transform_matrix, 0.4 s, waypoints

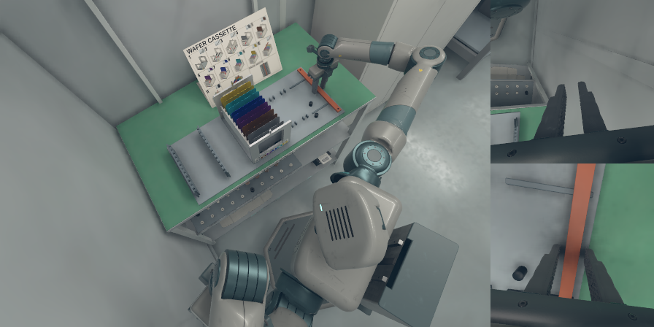R 386 -653 884, 0 0 -100, -42 -91 0, 40. L 248 285 1304, 24 37 -90, 6 92 39, 20. Base. Camera 147 148 1948, 29 -25 -92, -83 -54 -12
right matrix: 0.908 -0.419 -0.001 0.386 -0.419 -0.908 0.000 -0.653 -0.001 0.000 -1.000 0.884; gripper: 0.040
left matrix: -0.968 0.056 0.244 0.248 0.146 0.918 0.369 0.285 -0.203 0.393 -0.897 1.304; gripper: 0.020
base: 0.000 0.000 0.000

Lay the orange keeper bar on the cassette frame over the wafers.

right matrix: 0.909 -0.417 0.000 0.386 -0.417 -0.909 0.003 -0.654 -0.001 -0.003 -1.000 0.882; gripper: 0.000
left matrix: -0.968 0.056 0.245 0.248 0.146 0.919 0.367 0.286 -0.204 0.391 -0.897 1.304
base: 0.000 -0.001 -0.001
